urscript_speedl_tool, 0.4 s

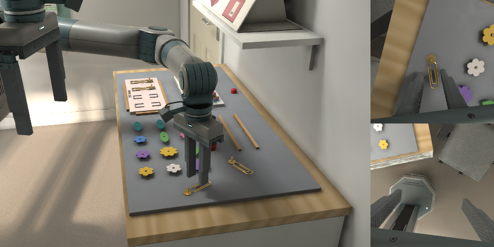R -262 305 643, 0 100 0, -15 0 -99, 128. L 27 564 799, 0 100 0, -64 0 77, 35. Base. Camera 616, 0 46 89, 100 1 0

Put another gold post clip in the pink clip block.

speedl(in_tool([0.000, 0.000, 0.000, 0.00, 0.00, 0.00]), a=5) # right
rq_move(0) # right
speedl(in_tool([-0.002, 0.003, 0.031, -0.01, 0.02, 0.02]), a=5) # left
rq_move(185) # left
set_base([0.000, 0.000, 0.000])
